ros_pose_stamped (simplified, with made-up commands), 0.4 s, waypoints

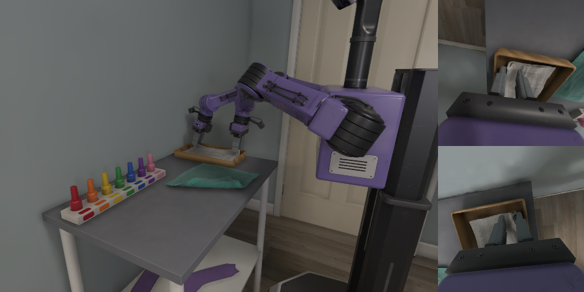R 673 -202 44, 34 -4 -94, -12 -99 0, 24. L 461 -177 46, 14 -1 -99, 11 99 1, 24. Base. Camera 159 861 390, 33 -90 -29, -94 -35 2
right_pose: {position: {x: 0.6727, y: -0.2024, z: 0.0440}, orientation: {x: 0.984, y: -0.057, z: 0.171, w: 0.011}}
right_gripper: {position: 0.0235}
left_pose: {position: {x: 0.4610, y: -0.1768, z: 0.0458}, orientation: {x: 0.056, y: 0.996, z: 0.001, w: 0.071}}
left_gripper: {position: 0.0235}
base: {forward: 0.0000, left: 0.0000, turn_left: 0.000}

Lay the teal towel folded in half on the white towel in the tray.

right_pose: {position: {x: 0.6685, y: -0.1838, z: 0.0970}, orientation: {x: 0.985, y: -0.062, z: 0.161, w: 0.008}}
right_gripper: {position: 0.0265}
left_pose: {position: {x: 0.4559, y: -0.1455, z: 0.1053}, orientation: {x: 0.043, y: 0.997, z: 0.001, w: 0.063}}
left_gripper: {position: 0.0275}
